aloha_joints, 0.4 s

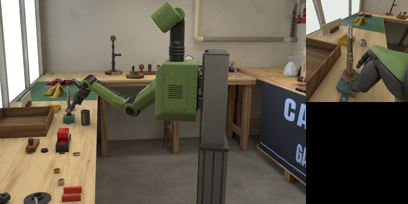R joints 42 28 75 -79 70, 682 -445 88, 45 13 -88, 30 -95 1, 30, tips 16 16 124, 15 77 125, 6 44 66, -10 42 59. Torso joints 659. Base. Camera -51 1404 565, 14 -97 -22, -99 -14 1
[0.736, 0.488, 1.316, -1.385, 1.225, 0.31, 0.016, 0.016, 0.124, 0.015, 0.077, 0.125, 0.006, 0.044, 0.066, -0.010, 0.042, 0.059, 0.659, 0.000, 0.000, 0.000]

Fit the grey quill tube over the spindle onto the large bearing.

[0.589, 0.555, 1.705, -1.712, 1.380, 0.44, 0.015, 0.007, 0.124, 0.015, 0.086, 0.125, 0.006, 0.044, 0.073, -0.010, 0.040, 0.066, 0.659, 0.000, 0.000, 0.000]
